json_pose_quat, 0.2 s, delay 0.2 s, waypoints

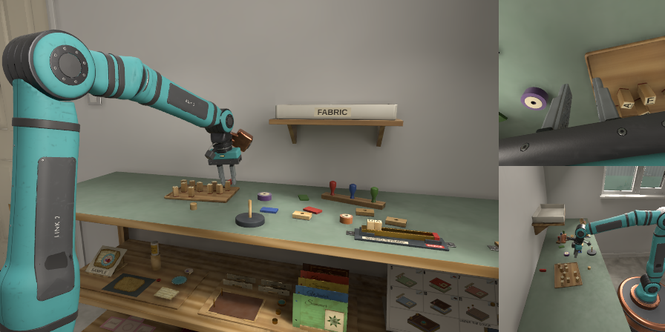R 697 -191 880, 19 -8 -98, 2 100 -7, 30. Base. Camera -366 -519 1163, 95 22 -20, 23 -97 -1
{"arm": {"position": [0.697, -0.191, 0.880], "rotation": [0.095, 0.005, 0.995, -0.038], "gripper": 0.030}, "base": [0.000, 0.000, 0.000]}

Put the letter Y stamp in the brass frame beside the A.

{"arm": {"position": [0.772, -0.071, 0.890], "rotation": [0.022, -0.346, 0.938, -0.016]}, "base": [0.000, -0.001, 0.000]}
